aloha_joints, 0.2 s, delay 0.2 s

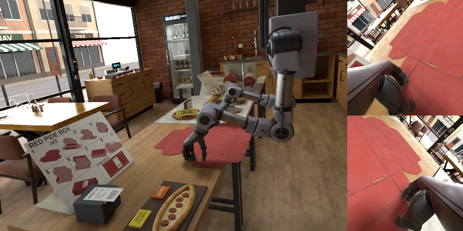R joints -15 6 125 9 -83 -11, 353 -286 821, -16 -9 -98, 96 23 -18, 45, tips 15 17 124, 23 77 125, 5 77 126, -13 77 122, -34 78 109. L joints -3 -5 116 5 -88 -28, 409 230 822, -13 12 -98, -89 43 17, 45, tips 15 -17 124, 23 -77 125, 5 -77 126, -13 -77 122, -34 -78 109. Torso joints 472. Base. Camera 145 1269 1339, 32 -91 -27, -95 -30 -11
[-0.060, -0.086, 2.029, 0.087, -1.528, -0.481, 0.47, 0.015, -0.017, 0.124, 0.023, -0.077, 0.125, 0.005, -0.077, 0.126, -0.013, -0.077, 0.122, -0.034, -0.078, 0.109, -0.259, 0.112, 2.184, 0.152, -1.451, -0.184, 0.47, 0.015, 0.017, 0.124, 0.023, 0.077, 0.125, 0.005, 0.077, 0.126, -0.013, 0.077, 0.122, -0.034, 0.078, 0.109, 0.472, 0.000, 0.000, 0.000]

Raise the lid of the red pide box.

[-0.113, -0.077, 2.097, 0.096, -1.543, -0.478, 0.47, 0.015, -0.016, 0.124, 0.023, -0.076, 0.125, 0.005, -0.077, 0.126, -0.014, -0.077, 0.122, -0.035, -0.077, 0.109, -0.319, 0.119, 2.242, 0.154, -1.453, -0.174, 0.47, 0.015, 0.017, 0.124, 0.023, 0.076, 0.125, 0.005, 0.077, 0.126, -0.014, 0.077, 0.122, -0.035, 0.077, 0.109, 0.472, 0.000, 0.000, 0.000]
